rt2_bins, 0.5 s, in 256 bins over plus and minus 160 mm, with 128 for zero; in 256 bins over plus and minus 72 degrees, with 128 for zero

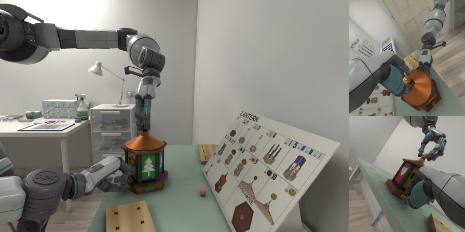R 541 -138 30, 47 48 -74, 52 53 67, 0, tips 21 44 153, 24 75 155, 9 54 93. L 601 -71 224, 0 1 -100, 0 100 1, 30, tips 21 -32 154, 33 -83 154, 9 -83 154. Base. Camera 657 -726 371, 7 98 -18, 100 -7 2

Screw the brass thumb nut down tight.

0 128 128 128 128 128 128 255 128 128 128 129 127 128 128 128 128 128 129 127 128 128 168 191 128 128 128 128 128 128 128 128 128 128 128 128
